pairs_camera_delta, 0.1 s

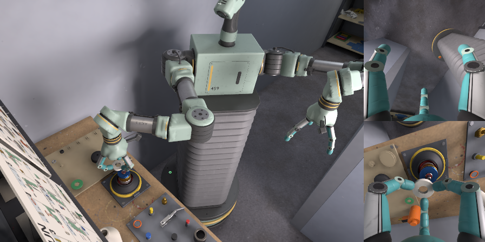R -239 168 972, -6 72 69, 1 69 -72, 39, tips 0 -30 133, 23 13 132, -22 13 132. L 459 56 939, -5 72 70, -99 5 -13, 142, tips 0 82 147, 71 -41 147, -71 -41 147. Base. Camera 929, 5 -72 -69

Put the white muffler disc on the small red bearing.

R: position x=+20 y=+7 z=+0 rotation rx=+0.1 ry=+0.3 rz=-0.3 grip=-14 thumb thumb_x=+0 thumb_y=+3 thumb_z=-1 index index_x=-4 index_y=-3 index_z=-2 middle middle_x=+4 middle_y=-2 middle_z=-2 | L: position x=+1 y=+0 z=+0 rotation rx=-0.1 ry=+0.0 rz=+0.0 | base forward=+0 left=+0 turn_left=+0.0
